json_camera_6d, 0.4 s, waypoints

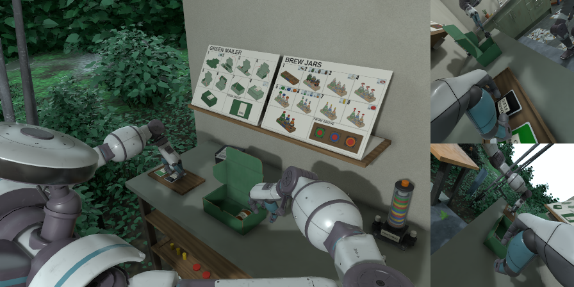R 169 246 1181, 11 74 66, -75 -38 55, 25, tips 21 27 153, 22 89 155, 9 55 93. L -197 160 1667, 14 84 53, -73 -27 63, 26, tips 24 -26 135, 25 -91 135, 8 -54 92. Camera 918, -7 -88 -46
{"right": {"position": [0.169, 0.246, 1.181], "rotation": [-0.656, 0.552, -0.515, -0.747, -0.376, 0.548], "gripper": 0.025, "thumb": [0.021, 0.027, 0.153], "index": [0.022, 0.089, 0.155], "middle": [0.009, 0.055, 0.093]}, "left": {"position": [-0.197, 0.160, 1.667], "rotation": [-0.671, 0.473, -0.571, -0.728, -0.275, 0.628], "gripper": 0.026, "thumb": [0.024, -0.026, 0.135], "index": [0.025, -0.091, 0.135], "middle": [0.008, -0.054, 0.092]}}

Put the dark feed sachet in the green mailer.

{"right": {"position": [0.169, 0.246, 1.181], "rotation": [-0.656, 0.552, -0.516, -0.747, -0.376, 0.548], "gripper": 0.026, "thumb": [0.021, 0.026, 0.153], "index": [0.022, 0.090, 0.155], "middle": [0.009, 0.055, 0.093]}, "left": {"position": [-0.195, 0.171, 1.673], "rotation": [-0.670, 0.474, -0.571, -0.729, -0.275, 0.627], "gripper": 0.023, "thumb": [0.024, -0.029, 0.133], "index": [0.025, -0.086, 0.134], "middle": [0.008, -0.054, 0.092]}}
